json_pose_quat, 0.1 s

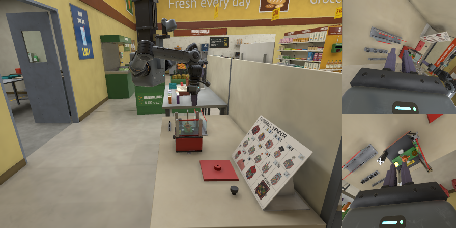R 516 -322 300, 0 0 -100, 5 -100 0, 16. L 405 192 416, 37 -43 -82, 53 -63 57, 20. Base. Camera 895 -1457 631, -41 85 -32, 90 43 -3
{"right": {"position": [0.516, -0.322, 0.300], "rotation": [0.000, -1.000, -0.023, 0.000], "gripper": 0.016}, "left": {"position": [0.405, 0.192, 0.416], "rotation": [0.279, 0.896, 0.330, 0.101], "gripper": 0.020}, "base": [0.000, 0.000, 0.000]}

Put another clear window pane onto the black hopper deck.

{"right": {"position": [0.515, -0.286, 0.295], "rotation": [0.000, -0.998, 0.060, 0.000], "gripper": 0.026}}
